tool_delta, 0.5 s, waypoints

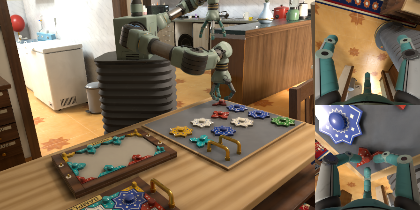R 288 469 1317, 0 100 0, -91 0 41, 30, tips 0 -24 132, 20 11 132, -20 12 133. L 319 208 1720, 0 100 0, -17 0 -99, 142, tips 0 82 147, 71 -41 147, -71 -41 147. Base. Camera 507, -2 34 94, 100 6 0

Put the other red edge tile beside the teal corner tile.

R500500521500500500484t500508500i493496500m507495500 L500500500 B500500500
